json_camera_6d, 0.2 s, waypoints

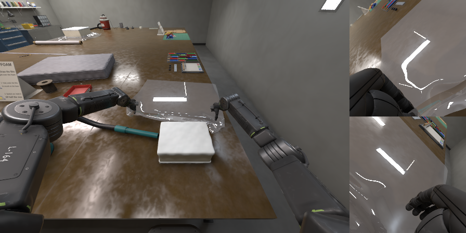R 260 -14 764, 0 73 69, 1 -69 73, 72, tips 13 -3 105, 18 81 106, 3 82 105, -11 82 102, -23 82 89. L -258 -34 749, -1 73 68, -1 68 -73, 0, tips 13 -31 106, 14 -41 105, 4 -40 106, -11 -38 102, -23 -40 92. Base. Head 0 43. Camera 569, 0 -73 -68
{"right": {"position": [0.260, -0.014, 0.764], "rotation": [-1.000, -0.007, 0.004, 0.008, -0.686, 0.727], "gripper": 0.072, "thumb": [0.013, -0.003, 0.105], "index": [0.018, 0.081, 0.106], "middle": [0.003, 0.082, 0.105], "ring": [-0.011, 0.082, 0.102], "little": [-0.023, 0.082, 0.089]}, "left": {"position": [-0.258, -0.034, 0.749], "rotation": [1.000, 0.012, -0.005, -0.012, 0.684, -0.730], "gripper": 0.000, "thumb": [0.013, -0.031, 0.106], "index": [0.014, -0.041, 0.105], "middle": [0.004, -0.040, 0.106], "ring": [-0.011, -0.038, 0.102], "little": [-0.023, -0.040, 0.092]}, "base": [0.000, 0.000, 0.000], "head": [0.000, 0.750]}

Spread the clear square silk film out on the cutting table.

{"right": {"position": [0.260, -0.005, 0.773], "rotation": [-1.000, -0.007, 0.005, 0.008, -0.686, 0.727], "gripper": 0.072, "thumb": [0.013, -0.003, 0.105], "index": [0.018, 0.081, 0.106], "middle": [0.003, 0.082, 0.105], "ring": [-0.011, 0.082, 0.102], "little": [-0.023, 0.082, 0.088]}, "left": {"position": [-0.258, -0.034, 0.749], "rotation": [1.000, 0.012, -0.006, -0.012, 0.684, -0.730], "gripper": 0.000, "thumb": [0.014, -0.052, 0.097], "index": [0.016, -0.030, 0.101], "middle": [0.004, -0.034, 0.103], "ring": [-0.011, -0.038, 0.102], "little": [-0.023, -0.041, 0.092]}, "base": [0.000, 0.000, 0.000], "head": [0.003, 0.750]}
